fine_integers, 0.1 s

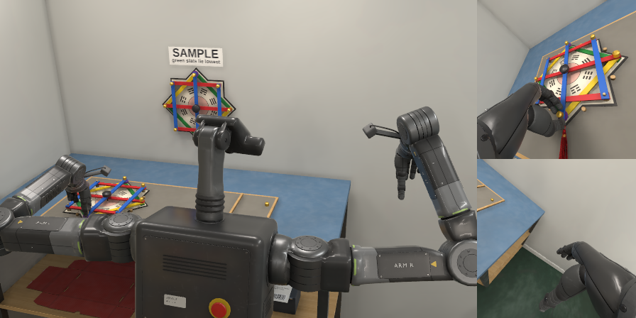R 364 -412 278, 0 0 -100, 100 0 0, 96, tips 15 -12 123, 21 106 124, 4 106 125, -13 107 122, -28 104 102. L 425 566 47, 0 0 -100, -87 -49 0, 15, tips 15 -30 125, 24 -61 125, 6 -60 126, -10 -40 60, -22 -39 54. Base. Camera -858 -352 853, 88 26 -39, 28 -96 -3
36443,-41164,27768,-22206,-22204,11,9600,1497,-1196,12309,2111,10565,12424,396,10618,12530,-1254,10668,12163,-2815,10435,10223,42453,56642,4746,-27151,15798,-5,1540,1481,-2962,12472,2359,-6051,12494,595,-5953,12571,-960,-3997,6000,-2153,-3940,5416,0,0,0

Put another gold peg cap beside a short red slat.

36457,-41152,27774,-22200,-22198,12,9600,1493,-1193,12310,2113,10562,12425,394,10616,12531,-1256,10666,12164,-2816,10434,10224,42441,56637,4757,-27151,15798,5,2169,1481,-2862,12472,2368,-6428,12512,595,-6470,12576,-960,-3997,6400,-2149,-3944,5773,1,-1,-1
